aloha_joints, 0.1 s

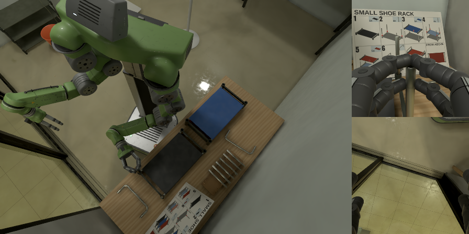R joints 33 -38 95 60 108 161 -15, 370 -388 239, 0 0 -100, 0 100 0, 126, tips 18 -74 147, 18 74 147, -18 74 147, -18 -74 147. L joints -51 -18 26 73 -36 -137 -119, 412 170 173, 55 84 0, 84 -55 0, 0, tips 19 5 145, 18 -5 145, -18 -11 146, -18 12 146. Torso joints 711. Base. Camera 437 383 1303, -33 -11 -94, -39 92 3
[-0.885, -0.308, 0.455, 1.267, -0.625, -2.387, -2.080, 0.00, 0.019, 0.005, 0.145, 0.018, -0.005, 0.145, -0.018, -0.011, 0.146, -0.018, 0.012, 0.146, 0.580, -0.657, 1.655, 1.048, 1.893, 2.810, -0.256, 1.00, 0.018, -0.074, 0.147, 0.018, 0.074, 0.147, -0.018, 0.074, 0.147, -0.018, -0.074, 0.147, 0.711, 0.000, 0.000, 0.000]

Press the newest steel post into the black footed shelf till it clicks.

[-0.880, -0.279, 0.423, 1.215, -0.614, -2.369, -2.035, 0.00, 0.018, -0.010, 0.137, 0.018, 0.016, 0.132, -0.018, 0.016, 0.133, -0.018, -0.015, 0.133, 0.576, -0.652, 1.655, 1.044, 1.891, 2.810, -0.254, 1.00, 0.018, -0.074, 0.147, 0.018, 0.074, 0.147, -0.018, 0.074, 0.147, -0.018, -0.074, 0.147, 0.711, 0.000, 0.000, 0.000]
